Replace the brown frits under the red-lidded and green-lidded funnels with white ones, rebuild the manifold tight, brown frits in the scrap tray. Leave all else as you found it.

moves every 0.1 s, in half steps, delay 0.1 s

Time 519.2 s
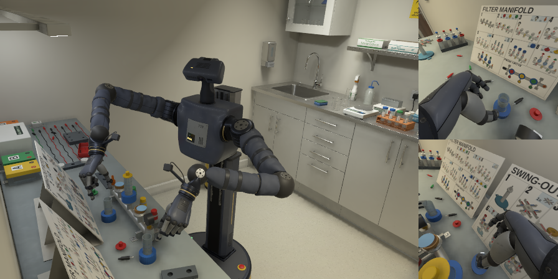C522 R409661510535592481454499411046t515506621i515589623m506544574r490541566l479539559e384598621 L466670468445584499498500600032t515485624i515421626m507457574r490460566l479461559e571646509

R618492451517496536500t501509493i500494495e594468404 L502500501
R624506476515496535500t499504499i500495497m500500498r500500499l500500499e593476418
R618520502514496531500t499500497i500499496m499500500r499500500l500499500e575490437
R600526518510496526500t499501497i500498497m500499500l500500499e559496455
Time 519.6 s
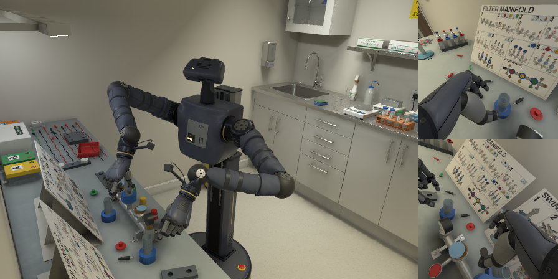C522 R433660502509599494457499410031t515515613i515578614m506544573r490540565l479539559e404590599 L467670468445584499498500600032t515485624i515421626m507457574r490460566l479461559e571646509

R562536518506498515500t500504497i500497499m500500498r500500497l500501498
R527536511502498507500t500498501i500501500m500500501r500500501l500500501e512516482
R506524505t500500501i500499499m500501500r501500500l500500501e497518490
Rt501499497i501501496m500500502r500500502
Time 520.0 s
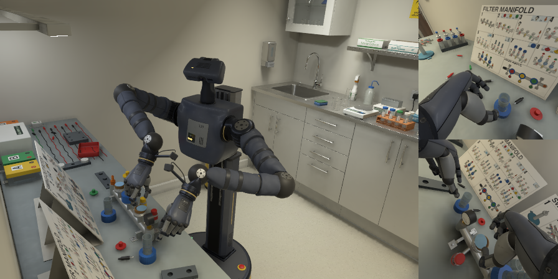C522 R445667505499600498459498409029t515516610i516577611m506543573r490540565l478539559e413591592 L467670468445584499498500600032t515485624i515421626m507457574r490460566l479461559e571646509

R500500500t500500499i500501500m500500501r500500501
Rt500503499i500498500m500500498r500500498l501500498
Rt500500499i500500499m500500501r499500500l501500500
Ri500501498m500500501r500500501
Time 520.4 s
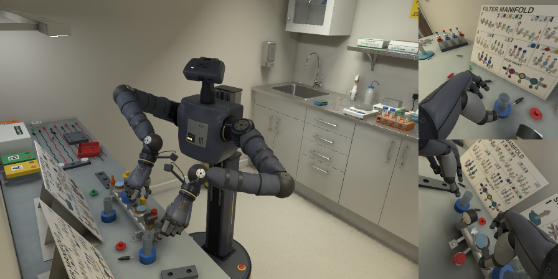C522 R445668505499600498459498409028t515517609i516576609m506544573r490540565l479539558e412592592 L467670468445584499498500600032t515485624i515421626m507457574r490460566l479461559e571646509

R499508502
R499522502l500500501
R500530503
R500530503e495520493
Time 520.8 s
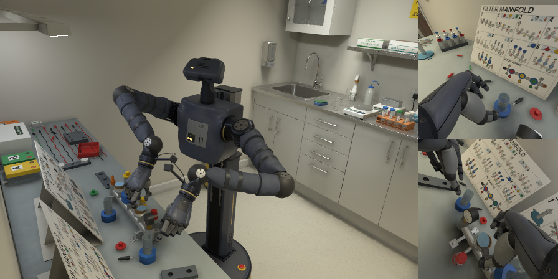C522 R444671505500600498459498409030t516516607i516578608m506544575r490540566l479539560e412593591 L467670468445584499498500600032t515485624i515421626m507457574r490460566l479461559e571646509

R500522503e489526494
R499514502e488524496
Rt501507499i501492500e491516498
R500502500t501510499i501488500
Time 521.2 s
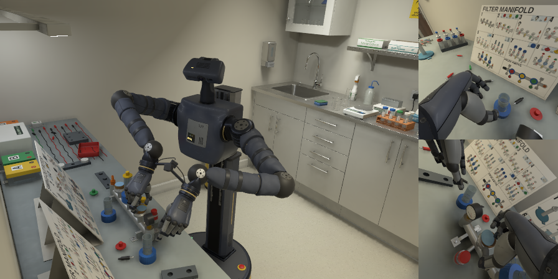C522 R444675506500600498459498409029t516517607i516578608m506544575r490540566l479539560e410597590 L467670468445584499498500600032t515485624i515421626m507457574r490460566l479461559e571646509

Rt501510499i501491500
Rt500501499i500500499m500500498r500500498l500500499
Rm500500497r500500497l500500497
Rt500500499i500500499m500500497r500500497
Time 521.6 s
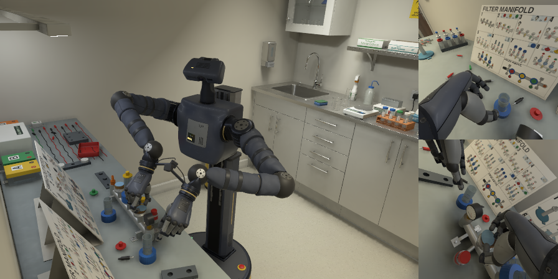C522 R445675505499600498459498409019t517524606i517571607m506544573r490540565l479539559e410598590 L467670468445584499498500600032t515485624i515421626m507457574r490460566l479461559e571646509

Rt500501500i500499500m500500497r500500497l501500497
Rm500500497l500501498
Rt500502500i500498500r500501498
Rt500501500i500499500m500500499r500501500
Rt500500499i500500499m500500502r500500501l500499501
